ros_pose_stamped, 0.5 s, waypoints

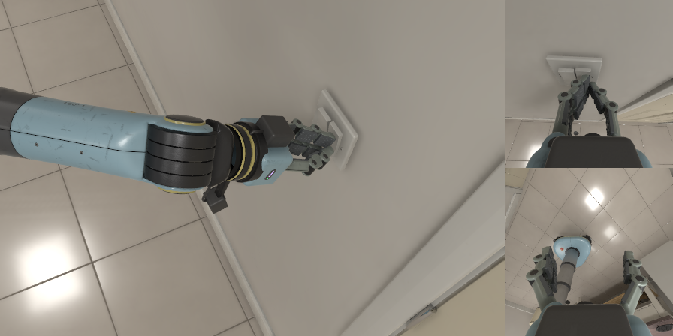R 515 -241 1100, 0 0 -100, 0 -100 0, 104. L 557 664 1148, 60 61 -51, 71 -70 0, 0. Camera 553 272 1715, -11 50 -86, 94 33 7
right_pose: {position: {x: 0.5150, y: -0.2410, z: 1.0998}, orientation: {x: 1.000, y: 0.000, z: 0.000, w: 0.000}}
right_gripper: {position: 0.1040}
left_pose: {position: {x: 0.5566, y: 0.6636, z: 1.1476}, orientation: {x: -0.801, y: -0.336, z: -0.457, w: 0.191}}
left_gripper: {position: 0.0000}

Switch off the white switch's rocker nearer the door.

right_pose: {position: {x: 0.5148, y: -0.2414, z: 1.0998}, orientation: {x: 1.000, y: 0.000, z: 0.000, w: 0.000}}
left_pose: {position: {x: 0.5653, y: 0.6727, z: 1.1477}, orientation: {x: -0.801, y: -0.337, z: -0.457, w: 0.191}}
